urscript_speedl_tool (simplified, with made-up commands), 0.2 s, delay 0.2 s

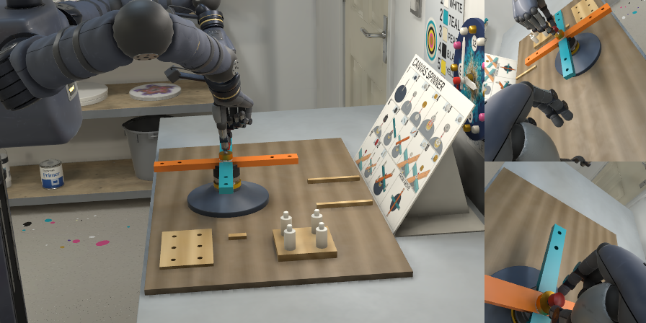R -58 570 1632, -1 100 -1, 19 1 98, 6, tips 16 31 124, 15 60 126, 7 43 67, -10 42 59, -22 40 54. L -94 530 1956, 0 100 1, -25 -1 97, 44, tips 15 -17 125, 23 -76 125, 6 -76 125, -10 -40 66, -22 -39 60. Base. Camera 1569, -2 35 94, 100 4 0

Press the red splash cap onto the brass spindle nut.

right: speedl(in_tool([0.000, 0.000, 0.000, 0.00, 0.00, 0.00]), a=5)
right: rq_move(255)
right: set_thumb([0.000, 0.000, 0.000])
right: set_index([0.000, 0.000, 0.000])
right: set_middle([0.000, 0.000, 0.000])
right: set_ring([0.000, 0.000, 0.000])
right: set_little([0.000, 0.000, 0.000])
left: speedl(in_tool([0.000, 0.000, 0.000, 0.00, 0.00, 0.00]), a=5)
left: rq_move(135)
left: set_thumb([0.000, 0.000, 0.000])
left: set_index([0.000, 0.000, 0.000])
left: set_middle([0.000, 0.000, 0.000])
left: set_ring([0.000, 0.000, 0.000])
left: set_little([0.000, 0.000, 0.000])
set_base([0.000, 0.000, 0.00])
